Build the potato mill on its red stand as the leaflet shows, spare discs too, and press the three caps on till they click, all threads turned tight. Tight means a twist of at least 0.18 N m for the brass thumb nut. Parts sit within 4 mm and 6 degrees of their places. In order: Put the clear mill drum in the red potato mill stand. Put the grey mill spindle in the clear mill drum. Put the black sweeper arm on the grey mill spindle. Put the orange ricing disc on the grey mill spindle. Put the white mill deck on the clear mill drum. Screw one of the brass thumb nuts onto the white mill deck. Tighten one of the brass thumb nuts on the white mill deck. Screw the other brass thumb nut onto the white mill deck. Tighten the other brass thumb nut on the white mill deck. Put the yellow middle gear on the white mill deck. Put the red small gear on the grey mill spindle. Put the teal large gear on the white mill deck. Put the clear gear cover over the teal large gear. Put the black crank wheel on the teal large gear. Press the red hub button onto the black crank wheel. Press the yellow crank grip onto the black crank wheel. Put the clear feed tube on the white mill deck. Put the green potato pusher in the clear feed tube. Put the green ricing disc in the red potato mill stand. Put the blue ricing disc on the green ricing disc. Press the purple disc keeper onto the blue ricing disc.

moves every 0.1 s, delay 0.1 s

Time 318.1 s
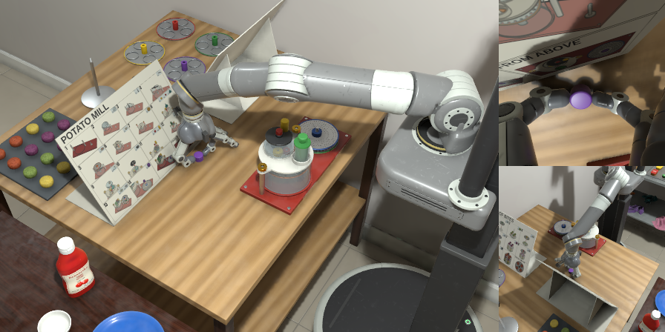C546 R457841586503600503580496560027t500473657i530617663m500523660r470616664e519720528

R500489499i500501499r500496503e501493498
R501491501
hold
hold
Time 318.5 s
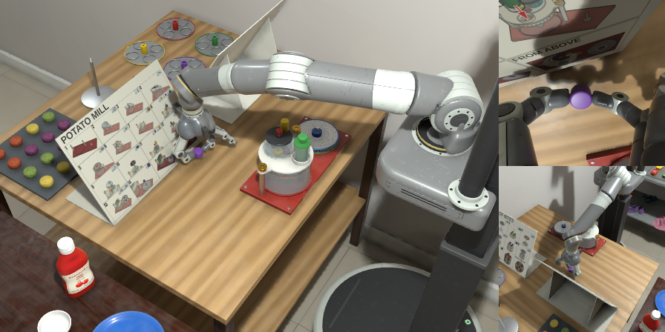C546 R458837586503600503580496560027t500473657i530613667m500523660r470611667e520717528

hold
R511494503500501500500
R524488505500503500500
R536486507500504500500
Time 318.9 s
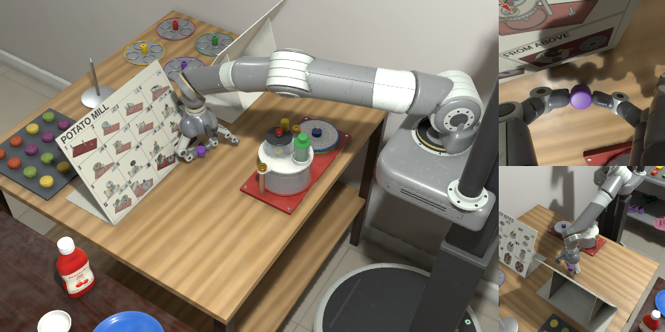C546 R463835587503600503581496559027t500473657i530613667m500523660r470611668e520712527

R545488510500505499500
R549490511499505499500
R550490511499505499500
R550490510500506499500
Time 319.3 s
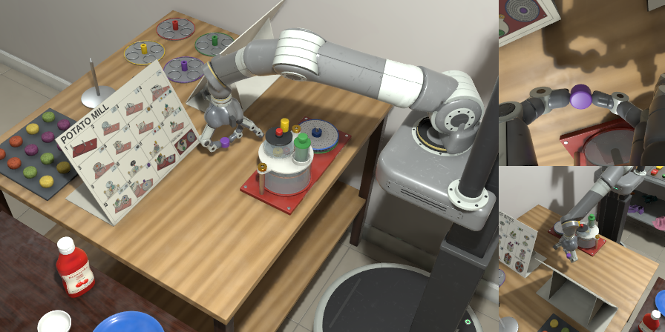C546 R484830591503600502585496552027t500473657i530613667m500523660r470611668e525698526

R550490510500506499500
R549490510499505499500
R549490511499505499500
R550490511500505499500
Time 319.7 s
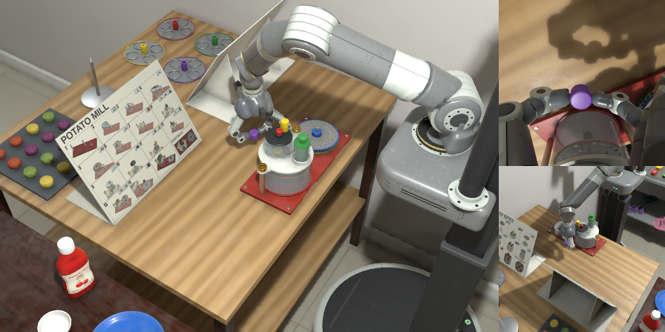C546 R506825595503600501589497545027t500473657i530613667m500523660r470611668e531686530

R550490511500505499500
R550490511499506499500
R549490511499506499500
R549490511500506499500e512485512
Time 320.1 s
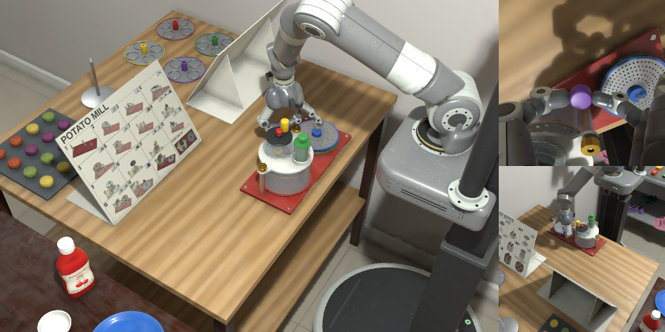C546 R529821599504600500593497537027t500473657i530613667m500523660r470611668e538677536

R549491510500505499500e512486513
R545495509499505499500e512489516
R539500509499504499500
R523509505
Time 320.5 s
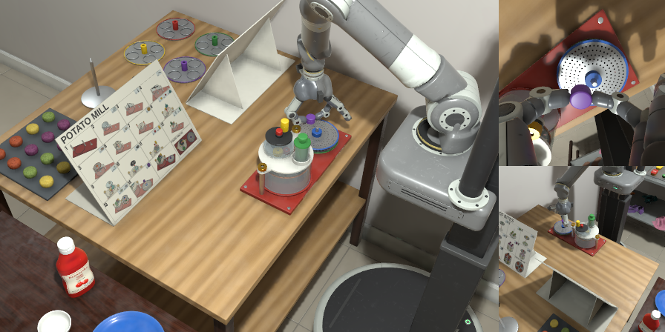C546 R549818603504600499595496530027t500473657i530613667m500523660r470611668e543672543

R508515501500501499500
R501515500
R499511500
hold
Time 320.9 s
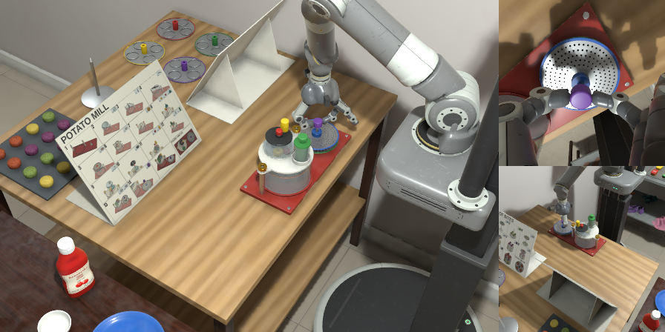C546 R551825604505600499595496529027t500473657i530613667m500523660r470611668e541675547

R500501500
hold
hold
R500502501501500501500t500503500m500496499
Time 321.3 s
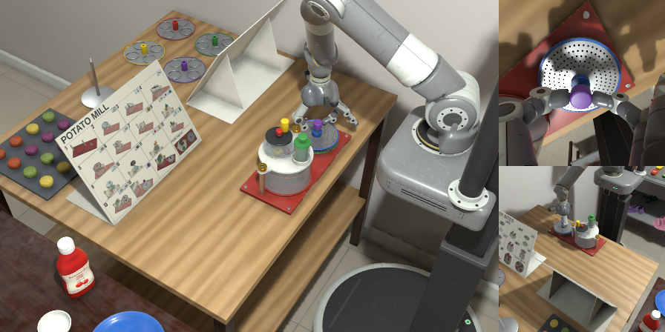C546 R551825604505600499595496529027t500473657i530613667m500523660r470611668e541675547

R500505501502500502500t500507498m500490496r500499501
R501506500t500511496i500501499m500484493r500495503
R500506500500500501500t500511495i500499501m500482491r500493504
R500507500t500512495i500498502m500482491r500493504
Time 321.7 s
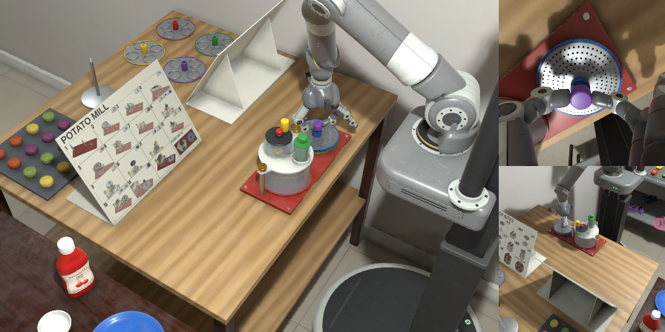C546 R551827604503600501596497529023t500474657i530611668m500521659r470607670e542676549

R500506500i500498501m500482491r500492504
R500503500i500498501r500492504
R500501500i500497502r500493504
Ri500495503r500495502
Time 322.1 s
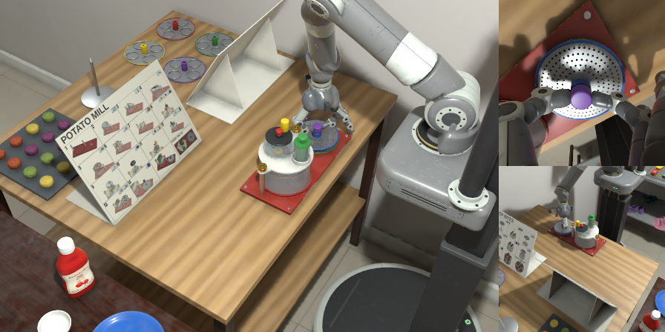C546 R551829604503600501596497529023t500475658i530608670m500521659r470598675e541677550

hold
R500501500
R500504500i500497501
R500507500
